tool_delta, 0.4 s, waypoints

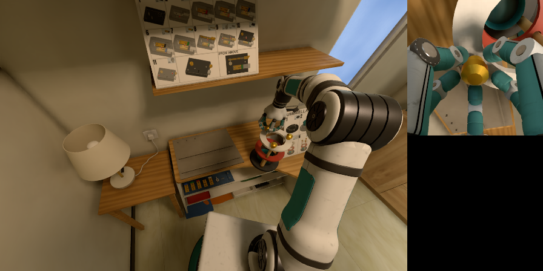R 353 576 562, 0 100 0, -79 0 -61, 37, tips 0 -25 147, 26 -9 147, 16 22 147, -16 22 147, -24 -8 147. Camera 817, 0 75 66, 100 0 0

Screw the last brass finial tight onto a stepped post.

R500500500501500451475t500506500i491503500m494492500r506492500l508503500
